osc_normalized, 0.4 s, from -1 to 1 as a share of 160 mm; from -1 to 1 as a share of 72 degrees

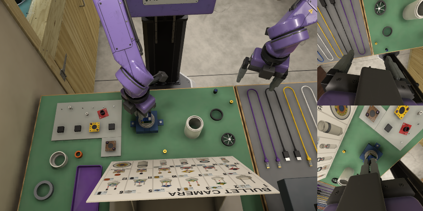R 506 -126 123, 0 0 -100, -71 -71 0, 8. L 440 252 174, 0 0 -100, -39 -92 0, 94. Base. Camera 833 -86 796, -46 3 -89, 6 100 0

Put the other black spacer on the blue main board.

[0.007, 0.007, -0.040, 0.000, 0.000, 0.000, 0.85, 0.000, 0.000, 0.000, 0.000, 0.000, 0.000, -1.00, 0.000, 0.000, 0.000]
